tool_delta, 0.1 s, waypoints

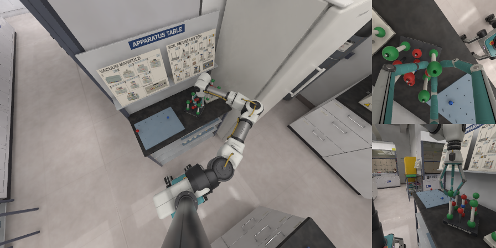R 114 928 646, -3 100 -2, -65 -3 -76, 29, tips 0 -20 199, 19 11 199, -19 11 199. Base. Camera 1106, 0 90 44, 100 0 0

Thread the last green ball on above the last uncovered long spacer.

R500500520503501500486t500508498i490495497m510492497 B500500500
